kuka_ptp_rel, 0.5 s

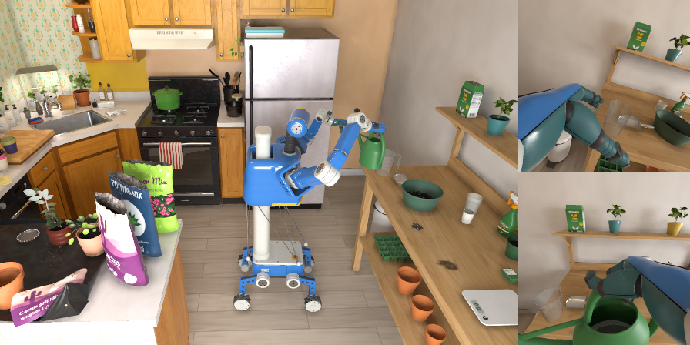R joints 123 86 -68 102 -74 72 -102, 506 -157 387, 24 62 -74, 97 -22 12, 0, tips 54 58 108, 20 42 78, 4 42 52. L joints 34 69 25 137 77 -89 101, 454 225 237, 44 -73 -53, -87 -48 -6, 96, tips 15 12 123, 21 -106 124, 4 -106 125. Torso joints 456. Base. Camera -92 -1984 1150, -2 88 -48, 100 2 0

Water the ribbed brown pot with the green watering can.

R: PTP_REL {A1 0.04, A2 -0.01, A3 0.02, A4 0.03, A5 -0.01, A6 0.03, A7 0.05}
L: PTP_REL {A1 -0.05, A2 -0.02, A3 0.11, A4 0.02, A5 0.04, A6 -0.03, A7 -0.02}
SET_base({forward -136.4, left 84.4, turn_left -14.42})
